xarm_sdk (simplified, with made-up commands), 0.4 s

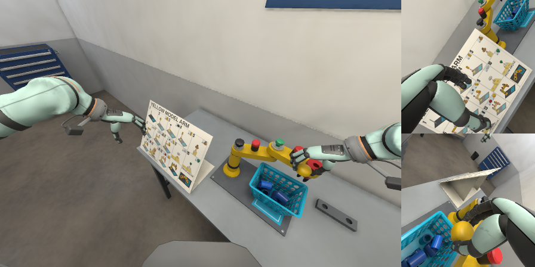R 339 -307 269, 0 2 -100, 50 87 2, 32, tips 13 16 104, 21 60 105, 5 62 105. L 432 247 307, 0 1 -100, -57 82 0, 64, tips 13 -1 104, 20 -78 106, 5 -78 106. Base. Head 2 40. Camera 114 1 632, 72 2 -70, 3 -100 0
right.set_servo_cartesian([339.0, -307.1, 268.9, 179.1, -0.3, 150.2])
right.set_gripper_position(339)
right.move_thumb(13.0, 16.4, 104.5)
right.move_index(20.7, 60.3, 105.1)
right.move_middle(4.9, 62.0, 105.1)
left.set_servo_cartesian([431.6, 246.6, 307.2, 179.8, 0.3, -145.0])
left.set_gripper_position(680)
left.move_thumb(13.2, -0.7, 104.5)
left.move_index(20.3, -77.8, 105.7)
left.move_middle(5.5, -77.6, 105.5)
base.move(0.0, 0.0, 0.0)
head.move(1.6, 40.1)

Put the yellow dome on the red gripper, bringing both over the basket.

right.set_servo_cartesian([343.4, -320.6, 291.2, 179.2, -0.3, 146.7])
right.set_gripper_position(180)
right.move_thumb(15.1, 42.2, 96.5)
right.move_index(18.9, 48.3, 102.1)
right.move_middle(4.6, 49.0, 101.1)
left.set_servo_cartesian([431.0, 247.0, 307.3, 179.9, 0.3, -145.0])
left.set_gripper_position(681)
left.move_thumb(13.2, -0.2, 104.5)
left.move_index(20.3, -78.1, 105.7)
left.move_middle(5.5, -78.2, 105.4)
base.move(0.0, -0.1, 0.0)
